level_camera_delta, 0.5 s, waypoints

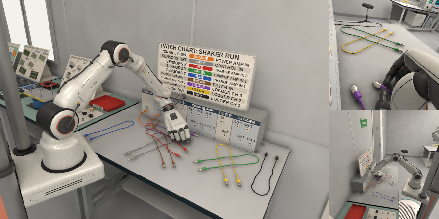R 143 708 1150, 36 93 4, 24 -4 -97, 0, tips 25 52 152, 26 82 154, 9 61 102, -14 57 91, -30 56 82. Base. Camera 705, 1 41 91, 100 -3 0

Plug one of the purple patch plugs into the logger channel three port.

R500492499500500500500t501509497i501491497m500500491r499501492l500502494 B500500500
